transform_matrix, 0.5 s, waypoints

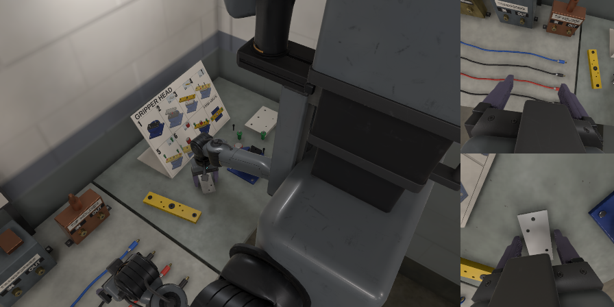R 527 -260 14, 0 0 -100, -62 -79 0, 68. L 399 237 255, 57 0 -82, 0 -100 0, 94. Base. Camera -24 343 1116, 38 -53 -76, -81 -58 0
right matrix: 0.787 -0.616 -0.003 0.527 -0.616 -0.787 0.002 -0.260 -0.004 0.000 -1.000 0.014; gripper: 0.068
left matrix: 0.824 -0.001 0.567 0.399 -0.002 -1.000 0.002 0.237 0.567 -0.003 -0.824 0.255; gripper: 0.094
base: 0.000 0.000 0.000

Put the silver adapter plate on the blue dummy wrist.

right matrix: 0.788 -0.616 -0.003 0.527 -0.616 -0.788 0.002 -0.260 -0.004 0.000 -1.000 0.014; gripper: 0.039
